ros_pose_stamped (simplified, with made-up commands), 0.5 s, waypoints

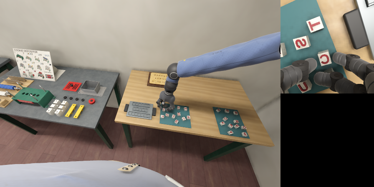R 656 16 36, -1 1 -100, 26 97 0, 12, tips 0 -30 177, 15 19 178, -15 -11 160. Base. Camera 131 23 797, 60 22 -77, 34 -94 0
pose: {position: {x: 0.6556, y: 0.0157, z: 0.0356}, orientation: {x: -0.132, y: -0.991, z: -0.002, w: 0.006}}
gripper: {position: 0.0117}
thumb: {thumb_x: 0.0000, thumb_y: -0.0302, thumb_z: 0.1766}
index: {index_x: 0.0152, index_y: 0.0187, index_z: 0.1781}
middle: {middle_x: -0.0152, middle_y: -0.0107, middle_z: 0.1598}
base: {forward: 0.0000, left: 0.0000, turn_left: 0.000}

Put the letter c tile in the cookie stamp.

pose: {position: {x: 0.6553, y: 0.0160, z: 0.0239}, orientation: {x: -0.134, y: -0.991, z: -0.003, w: 0.004}}
gripper: {position: 0.0118}
thumb: {thumb_x: 0.0000, thumb_y: -0.0307, thumb_z: 0.1772}
index: {index_x: 0.0152, index_y: 0.0193, index_z: 0.1784}
middle: {middle_x: -0.0152, middle_y: -0.0107, middle_z: 0.1596}
base: {forward: 0.0000, left: 0.0002, turn_left: 0.000}
